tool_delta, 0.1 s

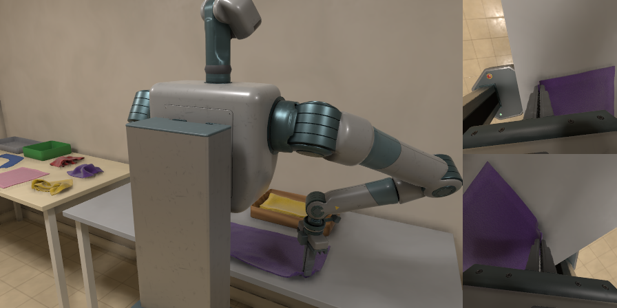R 263 703 979, -3 99 10, 23 10 -97, 4. L -94 703 1141, 7 99 13, 46 -15 87, 3. Base. Camera 1532, 0 28 96, 100 -1 0

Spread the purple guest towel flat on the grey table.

R496505503499501498499 L499493503499500500497 B500500500
